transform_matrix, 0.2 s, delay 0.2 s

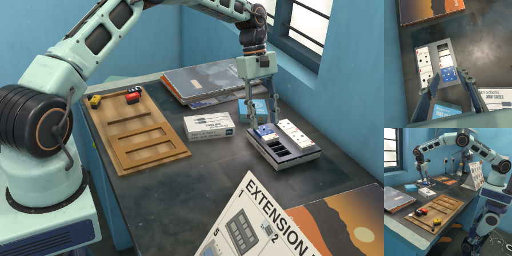R 617 157 80, 1 -41 -91, -100 0 -1, 53. Base. Camera 63 -614 705, 32 75 -58, 92 -40 0
matrix: 0.002 -1.000 0.008 0.617 -0.913 -0.005 -0.408 0.157 0.408 -0.007 -0.913 0.080; gripper: 0.053
base: 0.000 0.000 0.000

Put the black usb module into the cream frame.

matrix: 0.005 -1.000 0.001 0.596 -0.935 -0.005 -0.353 0.185 0.353 0.001 -0.935 0.111
